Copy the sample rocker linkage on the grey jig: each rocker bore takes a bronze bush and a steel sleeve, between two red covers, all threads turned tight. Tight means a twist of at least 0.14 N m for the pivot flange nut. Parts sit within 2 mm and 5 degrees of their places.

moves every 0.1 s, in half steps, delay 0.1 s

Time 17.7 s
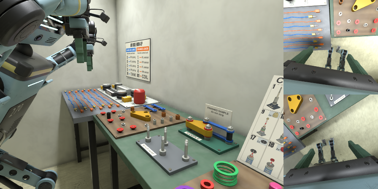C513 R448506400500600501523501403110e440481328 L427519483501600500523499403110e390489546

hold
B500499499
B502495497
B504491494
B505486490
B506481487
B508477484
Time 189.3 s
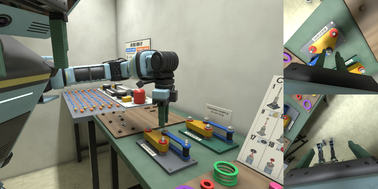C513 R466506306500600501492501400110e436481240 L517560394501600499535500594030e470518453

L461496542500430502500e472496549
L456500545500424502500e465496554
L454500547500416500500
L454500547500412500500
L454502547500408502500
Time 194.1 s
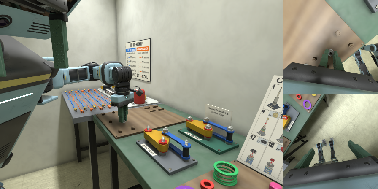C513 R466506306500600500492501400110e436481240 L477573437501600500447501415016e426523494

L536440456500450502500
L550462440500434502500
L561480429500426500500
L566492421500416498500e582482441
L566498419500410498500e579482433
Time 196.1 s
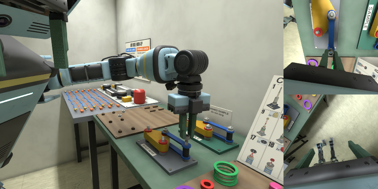C513 R466506306500600500492500400110e436481240 L533560368500600500595500530016e478513422

hold
L500502502
L502506502e498496504
L502512500
L500514500
L498516500
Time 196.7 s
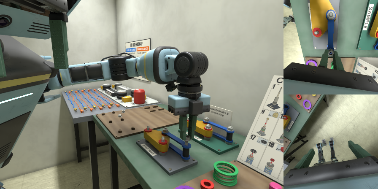C513 R466506306500600501492501400110e436481240 L533562368500600499596500530016e478513422

L500514500
hold
L500502500
hold
hold
L500502500500548500500
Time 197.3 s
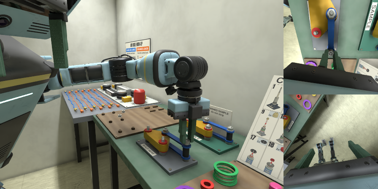C513 R466506306501600501492501400110e436481240 L533564368500600499596500530016e478515423

L500502500500596500500
L500502500500614500500e500500500
L500502500500616500500
L500502500500614500500
L500502500500614500500
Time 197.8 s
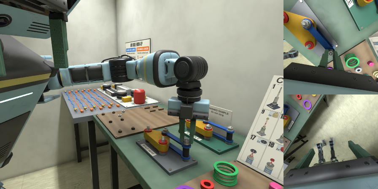C513 R466506306501600500492501400110e436481240 L533564368500600499588499453016e478515423

L500502500500616500500e500498500
L500502500500616500500
L500502500500616500500
L500502500500614500500
L500502500500614500500e502502498
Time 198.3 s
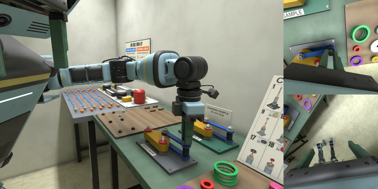C513 R466506306501600500492501400110e436481240 L533564368500600499500499400016e478516423

L500502500500614500500
L500502500500614500500e500496500
L500502500500614500500
L500502500500616500500
L500502500500616500500
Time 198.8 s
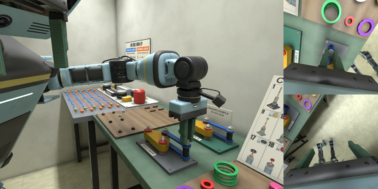C513 R466506306501600500492501400110e436481240 L533564368500600499412500453016e478516423

L500502500500616500500e500500500
L500502500500616500500
L500502500500614500500
L500502500500616500500e500498500
L500502500500616500500
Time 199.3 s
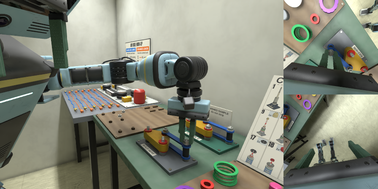C513 R466506306501600500492501400110e436481240 L533564368500600499417501556016e479517423

L500502500500614500500
L500502500500614500500
L500502500500614500500e500502502
L500502500500616500500
L500502500500608500500
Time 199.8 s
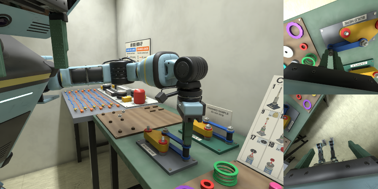C513 R466506306500600501492501400110e436481240 L533564368500600499512501599016e479517423

L500502500500568500500
hold
hold
hold
L500502500500450500510e500494500
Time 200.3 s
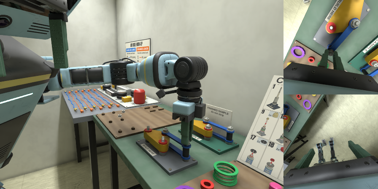C513 R466506306501600501492501400110e436481240 L533565368500600499559500580016e479518423

L500502500500402500508
L500502500500384500500
L500498500500382500500e500498500
L500498500500384500500
L500498500500382500500e500496500
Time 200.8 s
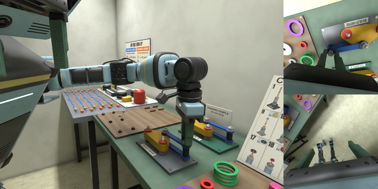C513 R466506306500600500492501400110e436481240 L533565368500600499483501599024e479518423

L500500500500382500500
L500500500500384500500e500496500
L500500500500382500500
L500500500500382500500
L500500500500382500500e500494498
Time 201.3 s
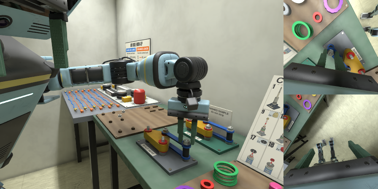C513 R466506306501600500492501400110e436481240 L533565368501600499404501528024e479517423

L500500500500382500500
L500500500500382500500
L500502500500382502500e500500498
L500500500500382502500
L500498500500382500500
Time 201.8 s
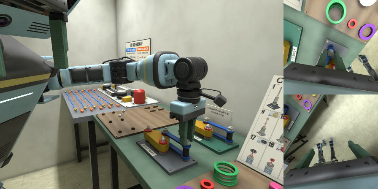C513 R466506306500600500492501400110e436481240 L533565368500600499432500427024e479517423

L500498500500382500500e500496500
L500500502500382500500
L500500500500384500500
L500502500500382500500e500496500
L500500498500382500500
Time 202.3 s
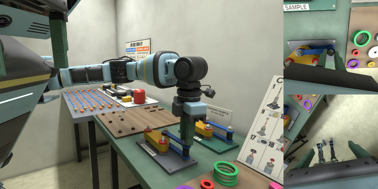C513 R466506306501600500492501400110e436481240 L533565368500600499536499407024e479516423

L500500500500382500500
L500502500500382500500e500496500
L500500500500400500492
L500498500500480500500
L500500500500568500492
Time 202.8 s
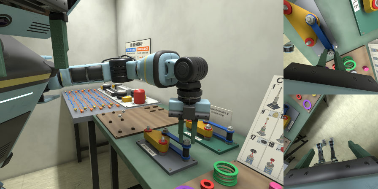C513 R466506306500600500492501400110e436481240 L533565368500600499599500486018e478515423

L500500500500610500500e500500500
L500500500500618500500
L500500500500618500500
L500500500500620500493e500502500
L500500500500618500500
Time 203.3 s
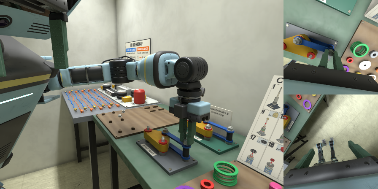C513 R466506306500600501492501400110e436481240 L533565368500600499551499414017e479516423

L500500500500618500500e500498500
L500500500500616500500
L500500500500618500500
L500500500500620500500e500500500
L500500500500618500500
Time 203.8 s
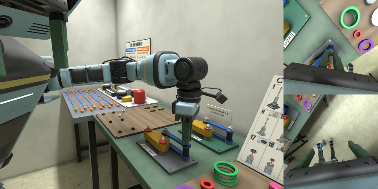C513 R466506306500600501492501400110e436481240 L533565368500600499445500416016e479517423

L500500500500616500500
L500500500500618500500e500500500
L500500500500620500500
L500500500500618500500
L500500500500616500500e500500500
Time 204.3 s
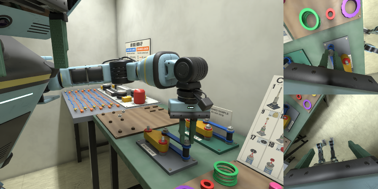C513 R466506306501600500492501400110e436481240 L533565368500600500401500512016e479517423

L500500500500616500500
L500500500500618500500
L500500500500620500500e500496500
L500500500500618500500
L500500500500618500500
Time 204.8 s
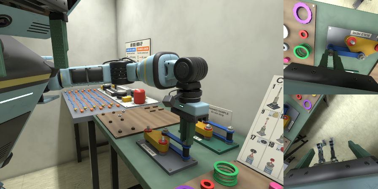C513 R466506306500600500492501400110e436481240 L533565368500600500467501594016e479517423

L500500500500618500500
L500500500500610500500e500502502
L500500500500570500500
L500500500500524500500
hold
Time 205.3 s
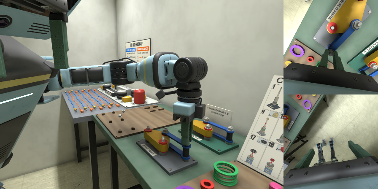C513 R466506306500600501492501400110e436481240 L533565368501600499558500581016e479518423

hold
L500500500500450500510
L500500500500400500508e500494498
L500502500500382500500
L500500500500382500500
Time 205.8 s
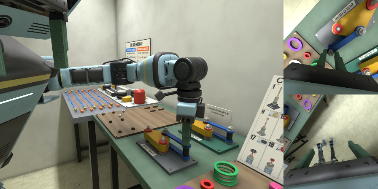C513 R466506306500600500492501400110e436481240 L533565368500600499527500596024e479518423

L500502500500384500500e500498500
L500500500500382500500
L500498500500384500500
L500498500500382500500e500496498
L500500500500382500500
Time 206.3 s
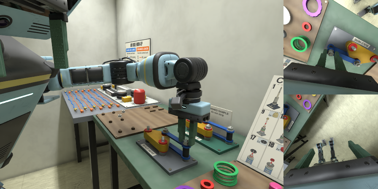C513 R466506306500600501492501400110e436481240 L533565368501600500426501567024e479517423

L500500500500384500500
L500500500500382500500e500496498
L500500500500382500500
L500500500500380500500
L500502500500382500500e500500500
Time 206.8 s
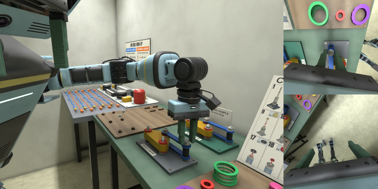C513 R466506306501600500492501400110e436481240 L533565368500600500407500463024e479517423

L500500500500382500500
L500498500500382500500
L500498500500382500500e498496502
L500500500500382500500
L500500500500382500500e500496500
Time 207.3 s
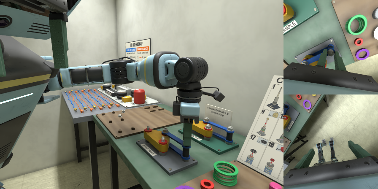C513 R466506306501600501492501400110e436481240 L533565368500600500492500400024e479517422

L500502500500384500500
L500500500500384500500e498496504
L500500500498382500500
L500500500500382500500
L500502500500398500492e498496504
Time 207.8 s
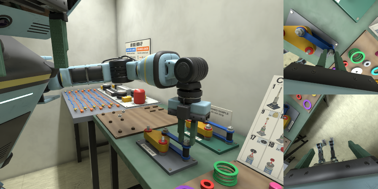C513 R466506306501600501492501400110e436481240 L533565368500600499586499449024e478516423

L500500500500480500500
L500498502500570500493
L500500500500610500500
L500500500500618500493e500498498
L500500500500618500500
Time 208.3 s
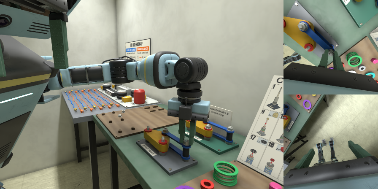C513 R466506306500600500492501400110e436481240 L533565368500600499583500444017e479516423

L500500500500618500500
L500500500500618500500e500502500
L500500500500618500500
L500500500500618500500
L500500500500618500500e500500500
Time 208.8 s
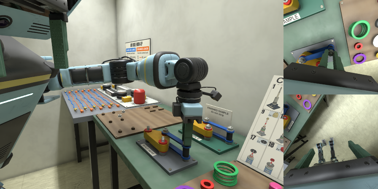C513 R466506306500600500492501400110e436481240 L533565368500600500487500401016e479517422

L500500500500618500500
L500500500500618500500
L500500500500618500500e500498500
L500500500500618500500
L500500500500618500500
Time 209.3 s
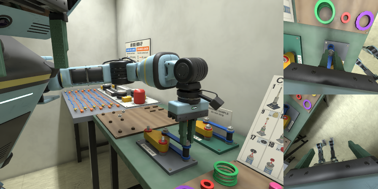C513 R466506306500600500492501400110e436481240 L533565368500600500405500468016e479517423

L500500500500618500500e500502502
L500500500500618500500
L500500500500618500500
L500500500500618500500e500494500
L500500500500618500500
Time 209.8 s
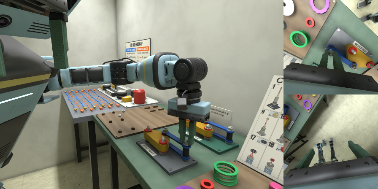C513 R466506306500600501492501400110e436481240 L533565368501600500429501571016e479518423

L500500500500618500500
L500500500500618500500
L500500500500618500500e500498500
L500500500500610500500
L500500500500570500500
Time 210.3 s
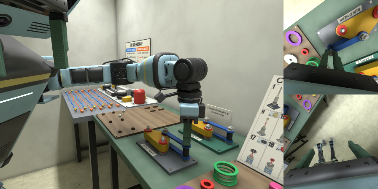C513 R466506306500600500492501400110e436481240 L533565368501600499532501595016e479518423

hold
hold
hold
L500500500500450500510
L500500500500402500508
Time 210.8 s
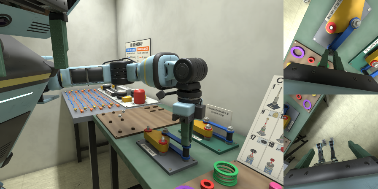C513 R466506306500600500492501400110e436481240 L533565368501600499559500580016e479518423

L500500500500384500500e500494500
L500500500500382500500
L500498500500382500500
L500500500500382500500e500498498
L500500500500382500500
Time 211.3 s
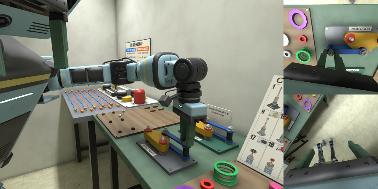C513 R466506306500600501492501400110e436481240 L533565368501600499462501592024e479518423

L500500500500382500500
L500502500500382502500e498496500
L500500500500382500500
L500498500500382500500
L500498500500382500500
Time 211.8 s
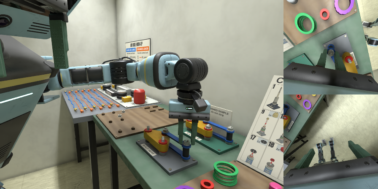C513 R466506306500600500492501400110e436481240 L533565368501600500400501507024e479517423

L500500502500382500500e500494500
L500502500500382500500
L500500500500382500500
L500500500500382500500e500500500
L500500500500382500500
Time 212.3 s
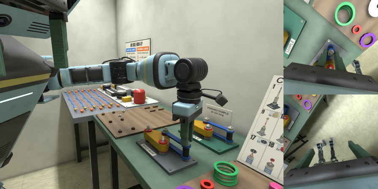C513 R466506306501600500492501400110e436481240 L533565368500600500450500413024e479517422

L500500500500382500500e500498500
L500500500498382500500
L500498500500382500500e498492502
L500500500500384500500
L500500498500384500500
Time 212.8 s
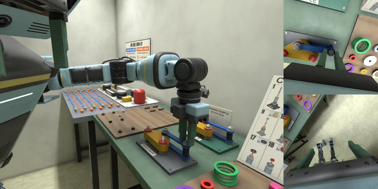C513 R466506306500600500492501400110e436481240 L533565368500600499556500417024e478516423

L500502500500382500500e500496500
L500500500500398500492
L500498500500482500500
L500500502500570500500
L500500500500610500493
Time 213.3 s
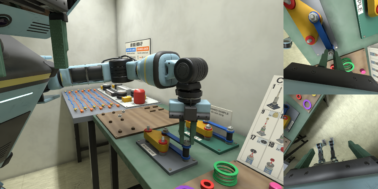C513 R466506306500600500492501400110e436481240 L533565368500600499598500482018e478516423

L500500500500616500500e500500500
L500500500500618500500
L500500500500618500500
L500500500500618500493e500498500
L500500500500620500500
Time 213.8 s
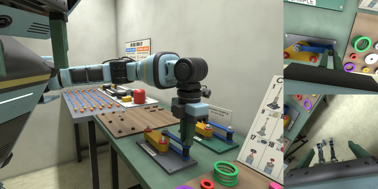C513 R466506306500600501492501400110e436481240 L533565368500600500531499405017e479517423

L500500500500618500500
L500500500500618500500e500500500
L500500500500618500500
L500500500500618500500
L500500500500618500500e500500500
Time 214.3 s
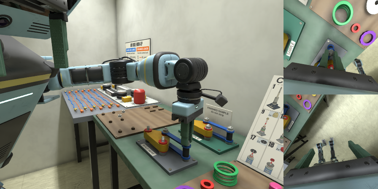C513 R466506306501600500492501400110e436481240 L533565368500600500428500430016e479517423

L500500500500618500500
L500500500500616500500
L500500500500616500500e500498500
L500500500500618500500
L500500500500618500500
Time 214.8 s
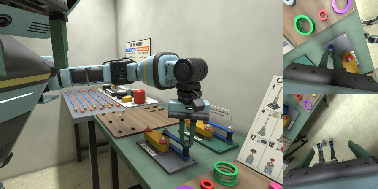C513 R466506306500600500492501400110e436481240 L533565368500600499406501533016e479517423

L500500500500618500500
L500500500500618500500e500496500
L500500500500618500500
L500500500500618500500
L500500500500620500500
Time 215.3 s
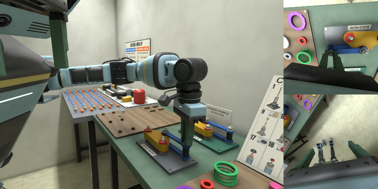C513 R466506306500600500492501400110e436481240 L533565368500600499488501599016e479517423

L500500500500610500500e500496500
L500500500500568500500
L500500500500522500500
L500500500500504500500
hold
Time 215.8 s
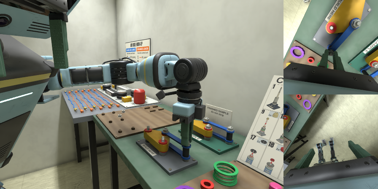C513 R466506306500600500492501400110e436481240 L533565368500600499559500581016e479517423

L500500500500492500510
L500500500500452500508
L500500500500410500500
L500500500500390500500e500496500
L500500500500388500500
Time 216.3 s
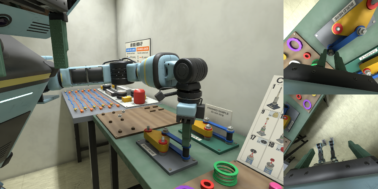C513 R466506306500600500492501400110e436481240 L533565368500600499528500596024e479518423

L500500500500386500500
L500502500500386500500
L500500500500388500500e500496500
L500500500500388500500
L500498500500386500500
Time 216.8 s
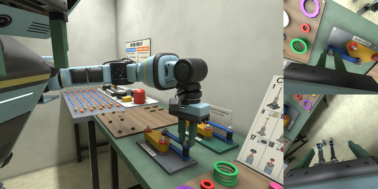C513 R466506306500600500492501400110e436481240 L533566368500600499429501571024e479518423

L500500500500386500500e500494498
L500500500500386500500
L500500500500386500500
L500502500500388500500
L500500500500386500500e500496500
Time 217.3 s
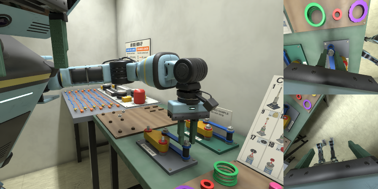C513 R466506306501600500492501400110e436481240 L533566368501600500404500472024e479517423

L500500500500386500500
L500498500500386500500
L500500500500386500500e498496502
L500500500500386500500
L500500500500386500500
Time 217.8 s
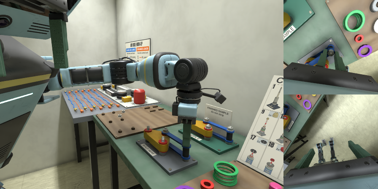C513 R466506306501600501492501400110e436481240 L533566368500600500479500402024e479517423

L500500500500402500492e500500500
L500500500500480500500
L500500500498566500500
L500500500498606500493e500500504
L500500500500612500500
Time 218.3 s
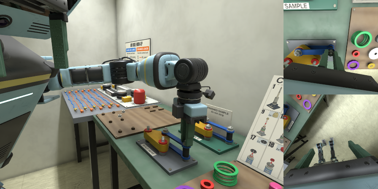C513 R466506306500600501492501400110e436481240 L533566368500600499517499401017e479517423

L500500500502612500493
L500500500500612500500e500498498
L500500500500612500500
L500500500500612500500
L500500500500612500500
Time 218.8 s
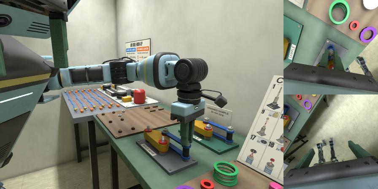C513 R466506306501600500492501400110e436481240 L533566368500600499422500437016e479517423

L500500500500612500500e500496500
L500500500500612500500
L500500500500612500500
L500500500500612500500
L500500500500612500500e500496500
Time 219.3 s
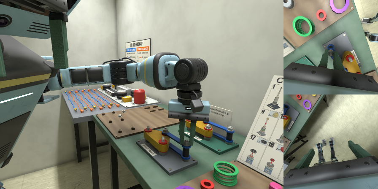C513 R466506306500600501492501400110e436481240 L533566368500600500407500537016e479518423

L500500500500612500500
L500500500500612500500
L500500500500612500500
L500500500500608500500e500500502
L500500500500588500500
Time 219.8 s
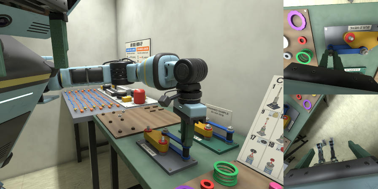C513 R466506306500600500492501400110e436481240 L533566368500600500486500599016e479518423

L500500500500564500500
L500500500500544500500
L500500500500530500500
hold
L500500500500506500500
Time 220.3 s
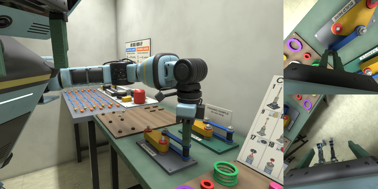C513 R466506306501600501492501400110e436481240 L533566368501600500541500591017e479518423

hold
hold
L500500500500502500510
L500500500500502500509
hold
